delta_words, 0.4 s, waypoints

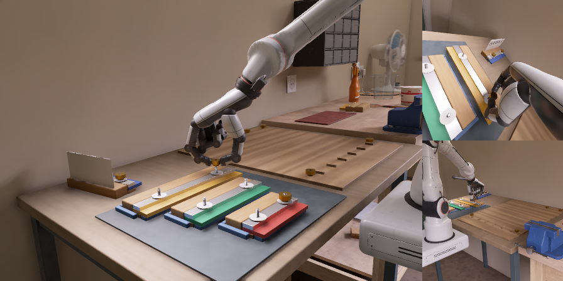R 1 267 830, 1 100 -1, -97 1 23, 8, tips 24 45 154, 25 86 156, 9 64 89, -14 61 79, -31 59 72. Camera 317, -1 24 97, 100 4 0

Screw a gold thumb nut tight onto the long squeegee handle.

R down 9 close 8t503507497i501494497m500500500r500500500l501500500
